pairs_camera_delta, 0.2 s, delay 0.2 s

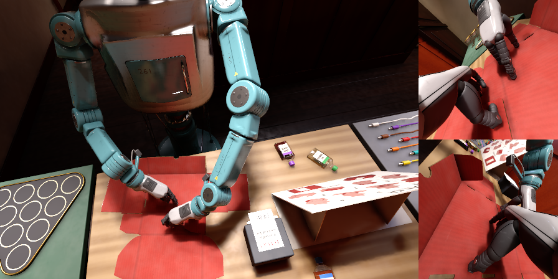R -171 215 833, 7 58 81, 91 29 -28, 71, tips 15 -13 122, 15 102 125, 6 44 75. L -98 286 781, -7 61 79, 95 -20 24, 29, tips 17 -17 107, 16 -78 107, 6 -44 74. Base. Camera 808, -6 -57 -82

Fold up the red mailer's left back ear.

R: position x=-2 y=+7 z=+15 rotation rx=+0.7 ry=-0.8 rz=-0.3 grip=-15 thumb thumb_x=-3 thumb_y=+7 thumb_z=+1 index index_x=+3 index_y=-12 index_z=+3 middle middle_x=+0 middle_y=+0 middle_z=+1 | L: position x=+23 y=-18 z=-22 rotation rx=-1.0 ry=-3.1 rz=+4.8 grip=+3 thumb thumb_x=-1 thumb_y=+3 thumb_z=+1 index index_x=+0 index_y=+0 index_z=+0 middle middle_x=+0 middle_y=+0 middle_z=-1 | base forward=+0 left=+0 turn_left=+0.0
